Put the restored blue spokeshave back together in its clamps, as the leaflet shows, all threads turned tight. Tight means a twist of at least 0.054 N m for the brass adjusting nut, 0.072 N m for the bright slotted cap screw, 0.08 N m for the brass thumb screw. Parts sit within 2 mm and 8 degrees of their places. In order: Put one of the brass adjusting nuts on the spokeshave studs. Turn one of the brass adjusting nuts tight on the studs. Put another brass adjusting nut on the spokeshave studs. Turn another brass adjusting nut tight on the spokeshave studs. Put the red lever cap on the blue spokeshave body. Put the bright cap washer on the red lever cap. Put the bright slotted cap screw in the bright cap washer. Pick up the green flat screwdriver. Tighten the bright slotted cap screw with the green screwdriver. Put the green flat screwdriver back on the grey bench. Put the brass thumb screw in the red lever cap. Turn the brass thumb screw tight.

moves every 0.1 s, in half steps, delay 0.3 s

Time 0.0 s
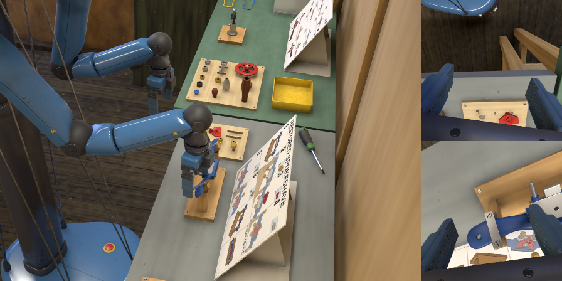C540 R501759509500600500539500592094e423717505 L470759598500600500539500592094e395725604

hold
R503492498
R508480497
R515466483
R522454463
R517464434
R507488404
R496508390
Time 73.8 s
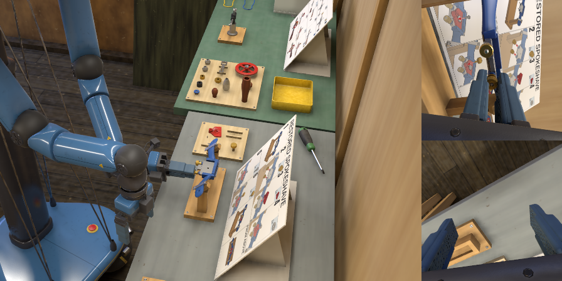C540 R464759468500600500549500587094e395711506 L500763525598499482493405468014e413724599

L499502498614500480500
L499504498615502482500
L499504498615502482500
L499504498615500479500
L500502500615500479500
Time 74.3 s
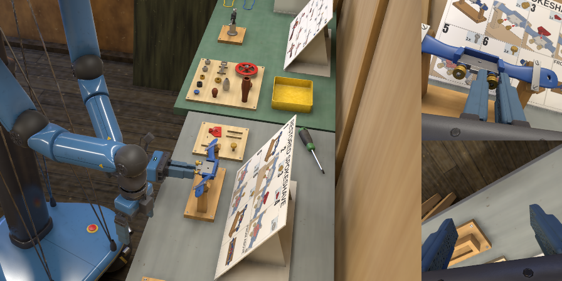C540 R464759467500600500549500587094e395711506 L500763525598499481481499402014e413724599

L500502500615500482500
L498502501614500480500
L498502501614502480500
L498502501608500482510
L498502501565500490506
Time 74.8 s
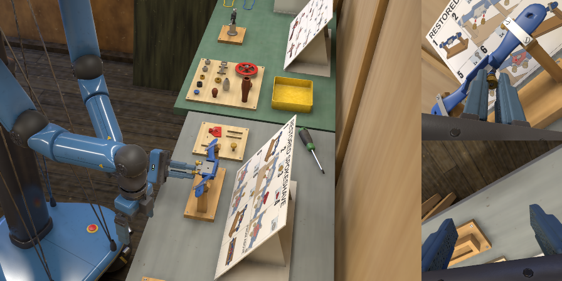C540 R464759467500600500549500587094e395711506 L500763524598500480492590457014e413724599

L498502501522500496500
hold
L502498499491500502500
L502498499450500511500
L500498500407500517500
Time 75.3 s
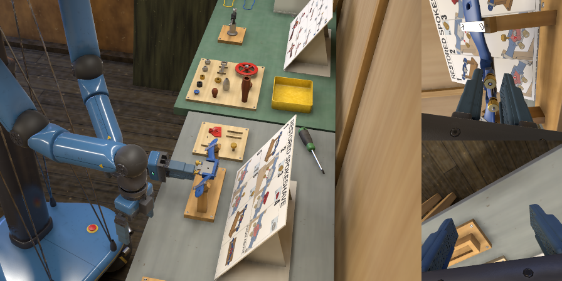C540 R464759467500600500549500587094e395711506 L500764525598501480505596529024e413724599

L498498501389500520500
L500498500386500520500
L500500500385500521500
L500500500385500521500
L498500501386500523500
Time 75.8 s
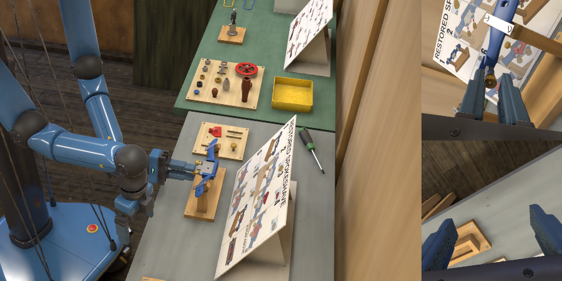C540 R464759467500600500549500587094e395711506 L500763524598500480496598481020e413724599

L500498500385500521500
L500498500386498520500
L500500500388498521500
L498500501385500521500
L500500500385500521500
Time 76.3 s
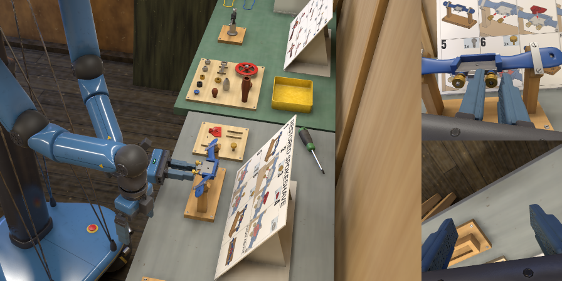C540 R464759467500600500549500587094e395711506 L500763524598500480480513403020e413724599

L500500500388500521500
L500500500386500520500
L498500501385500521500
L500498500386500523500
L500498500388500521500
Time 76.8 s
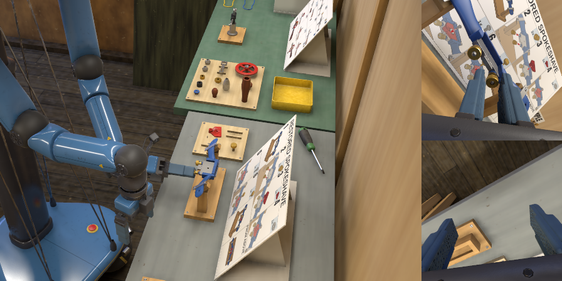C540 R464759467500600500549500587094e395711506 L500763524598500481489417445020e413724599

L500500500386498520500
L500500500385500521500
L500500500385500521500
L498500501386500523500
L499498498386500520500
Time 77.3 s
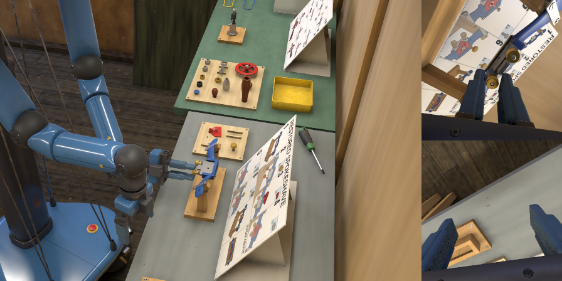C540 R464759467500600500549500587094e395711506 L500763525598500482510414550020e413724598

L500500500386500520500
L500500500385500521500
L500500500386500523500
L500498500393500519500
L500498503436500512500
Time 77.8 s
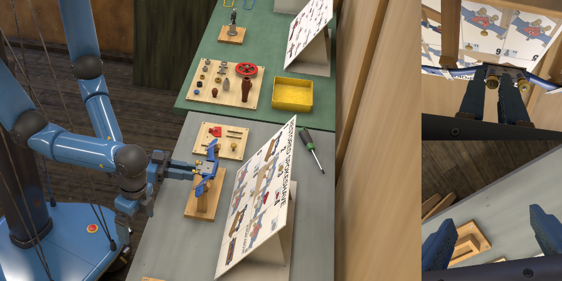C540 R464759467500600500549500587094e395711506 L500763524598501481519509598020e413724599

L498500501478500504500
hold
hold
L500498500502500499490
hold
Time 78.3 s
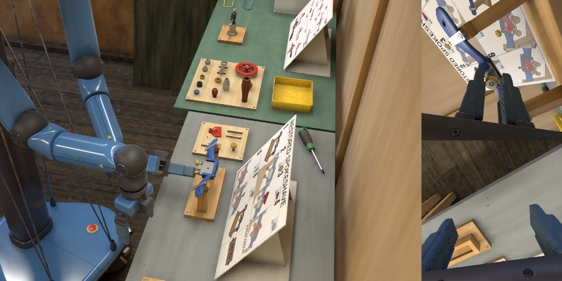C540 R464759467500600500549500587094e395711506 L500763525598501480512574566020e413724599

hold
hold
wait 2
L500500500507500499495
L500500500549500492500
L500500500593500483504
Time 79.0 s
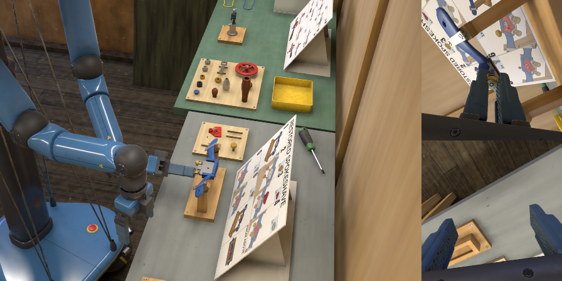C540 R464759467500600500549500587094e395711506 L500763524598501480513574566015e413724599

L500500500611500480500
L500500500612502479500
L500500500614502480500
L500500500615500479500
L500500500612500479500
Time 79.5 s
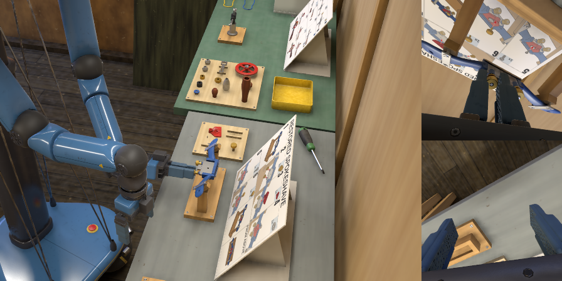C540 R464759467500600500549500587094e395711506 L500763525598501481518523596014e413724599

L500500500614500480500
L499500498615500479500
L500500497615502479500
L500500497614502480500
L500500497614500480500
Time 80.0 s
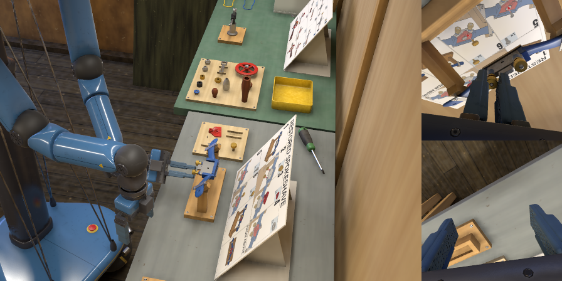C540 R464759468500600500549500587094e395711506 L500763525598500482512422562014e413724599

L500502497615500479500
L500502497615502479500
L500502497614502480500
L500502497614500480500
L500502497615500479500
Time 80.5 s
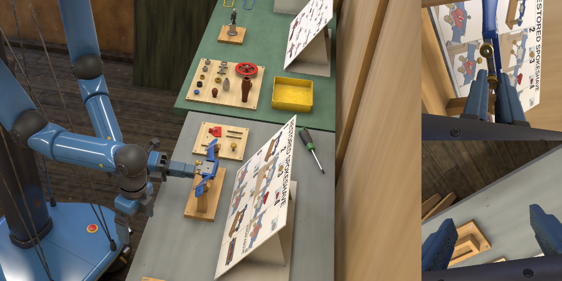C540 R464759468500600500549500587094e395711506 L500763525598499482492410458014e413724598

L500504497617502481500
L499504498615502482500
L499504498614500480500
L500504500614500480500
L500504500615502482500
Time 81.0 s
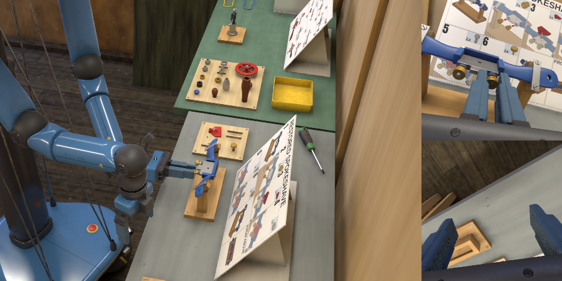C540 R464759468500600500549500587094e395711506 L500763525598499481481500402014e413724599

L500504500615502482500
L500502500614500480500
L500502500614500480500
L500502500607500481510
L500502500567500489506
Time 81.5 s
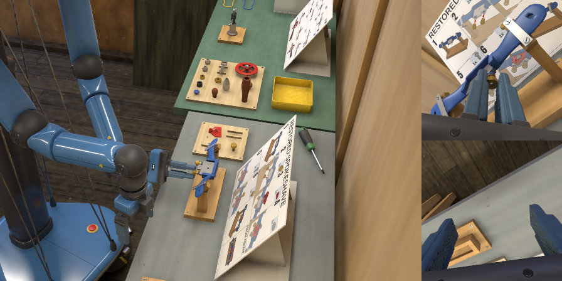C540 R464759467500600500549500587094e395711506 L500763524598500480491590457014e413724599

hold
hold
hold
hold
L500498500491500502500
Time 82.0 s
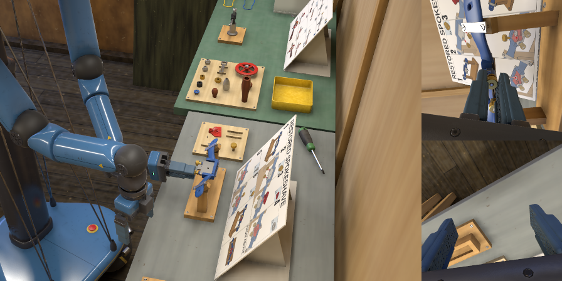C540 R464759467500600500549500587094e395711506 L500763524598500481505596529014e413724599

L498498501451500508500
L500498503408500515500
L500500500389500520500
L500500500386500523500
L500498500385500521500
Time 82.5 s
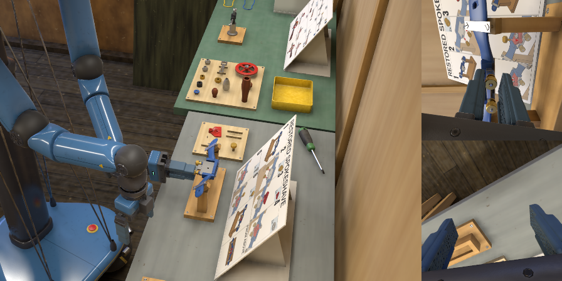C540 R464759467500600500549500587094e395711506 L500763524598501480502599512020e413724599

L500498500386500520500
L500500500386500520500
L500500500385500521500
L500500500386500523500
L500500500388498521500
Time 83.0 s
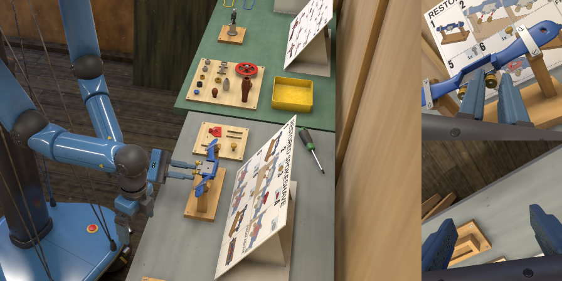C540 R464759467500600500549500587094e395711506 L500763524598500480483556419020e413724599

L500500503386498520500
L498498501385500521500
L500498500385500521500
L500500500386500520500
L500500500388500521500
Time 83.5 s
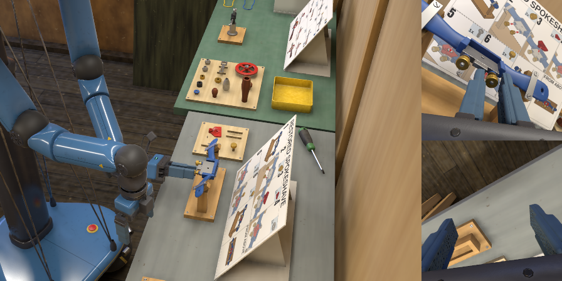C540 R464759467500600500549500587094e395711506 L500763524598500481482459410020e413724598

L500500500386500523500
L500500500385500521500
L500500500386500520500
L500498500386500520500
L500500500386500523500
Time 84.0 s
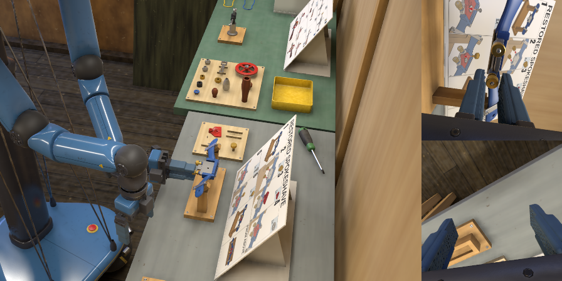C540 R464759467500600500549500587094e395711506 L500763524598500481500400497020e413724598

L498500501386500523500
L498500501385500521500
L500500500385500521500
L500498500386500520500
L500498500386500520500
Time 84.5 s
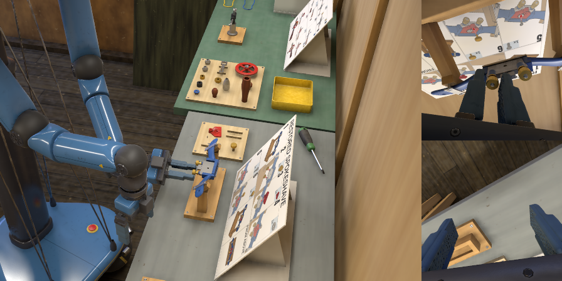C540 R464759467500600500549500587094e395711506 L500763524598501481518465592020e413724599

L500500500395500521500
L500500500436500512500
L498500501478500504500
hold
hold
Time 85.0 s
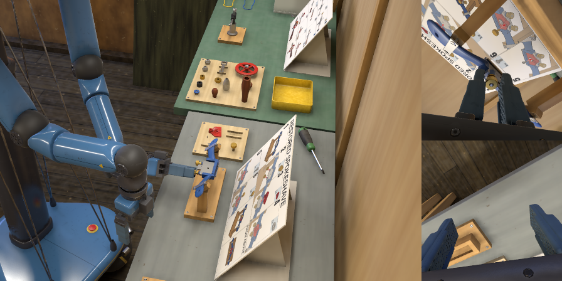C540 R464759467500600500549500587094e395711506 L500763524598501480514567573020e413724599

L500498500500500500490
hold
L500500500
hold
hold
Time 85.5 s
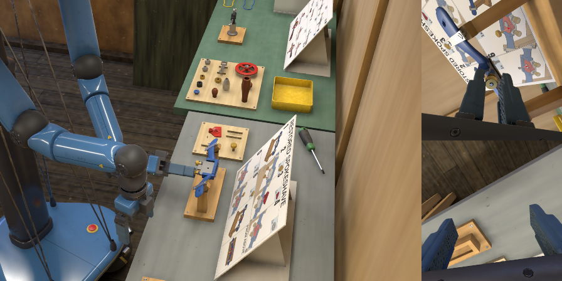C540 R464759467500600500549500587094e395711506 L500763524598501480512574566020e413724599

hold
L500500500509500498495
L500500500550500489500
L500500500592500482500
L500500500611500480500
L500500500614500480504
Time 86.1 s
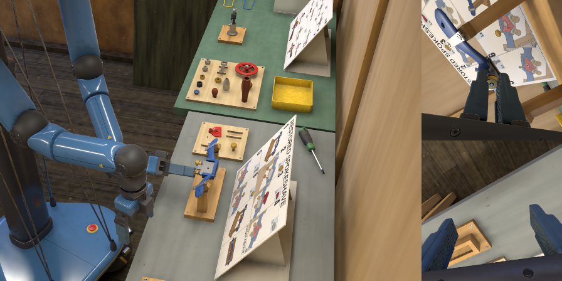C540 R464759467500600500549500587094e395711506 L500763524598501480514568572014e413724599

L500500500614500480500
L500500500614500480500
L500500500614500480500
L499500498614500480500
L499500498615502479500
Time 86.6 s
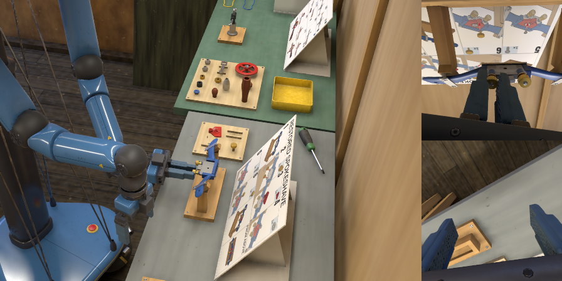C540 R464759468500600500549500587094e395711506 L500763525598501481518468593014e413724599

L499500498615502479500
L499500498614500480500
L499500498614500480500
L499502498615502479500
L499502498615502479500
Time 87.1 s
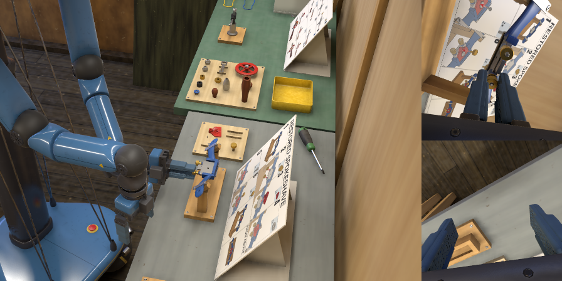C540 R464759468500600500549500587094e395711506 L500763525598500481502401512014e413724599

L499502498614500480500
L499502498614500480500
L499502498614502480500
L499502498615502479500
L499502498615500479500
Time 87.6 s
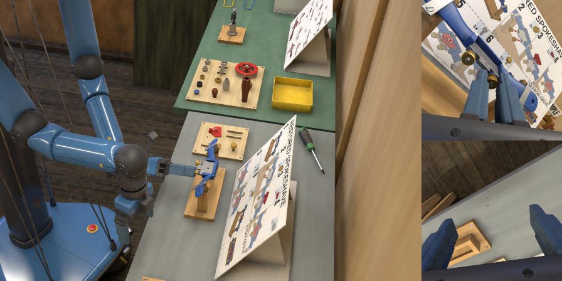C540 R464759468500600500549500587094e395711506 L500763525598499481484446417014e413724598

L499502498614500480500
L500502500615500482500
L500502500617500481500
L500502500615502479500
L500502500614502480500
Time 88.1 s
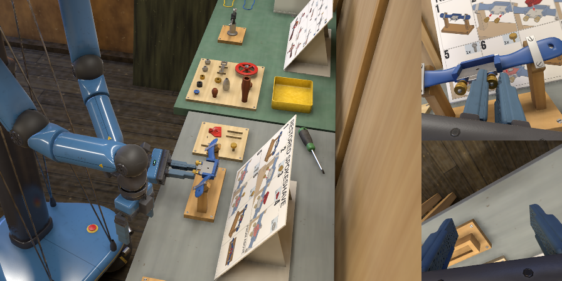C540 R464759468500600500549500587094e395711506 L500763524598500481484553416014e413724599

L500502500614500480500
L500502500607500481510
L500502500565500490506
L500502500522500498500
hold
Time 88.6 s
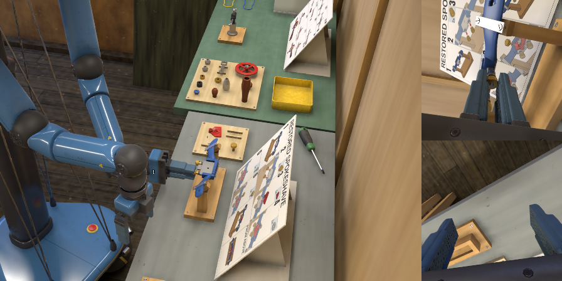C540 R464759467500600500549500587094e395711506 L500763524598500480500600500014e413724599

L500498500491500502500
L498498501451500508500
L498498501408500515500
L500498500389500520500
L500500500385500521500
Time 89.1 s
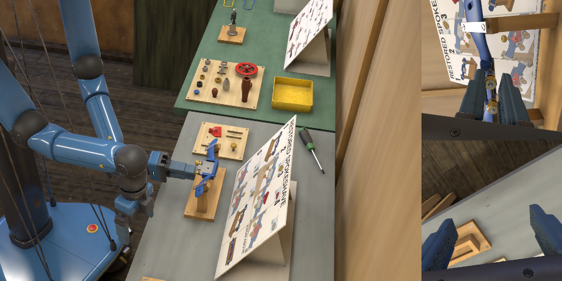C540 R464759467500600500549500587094e395711506 L500763524598501480503598521020e413724599

L500500500385500521500
L500498500386500520500
L500498500388498521500
L500500500386500523500
L500500500385500521500
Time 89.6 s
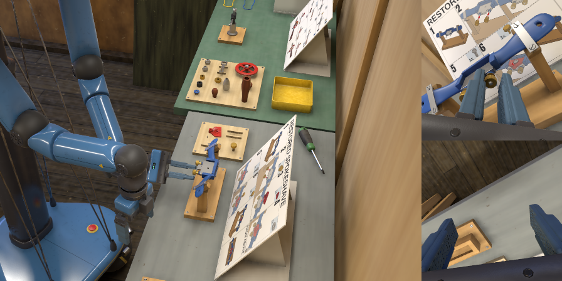C540 R464759467500600500549500587094e395711506 L500763524598500480485564425020e413724599

L500500503386498520500
L500498500386498520500
L500500500385500521500
L500500500385500521500
L500500500386500523500
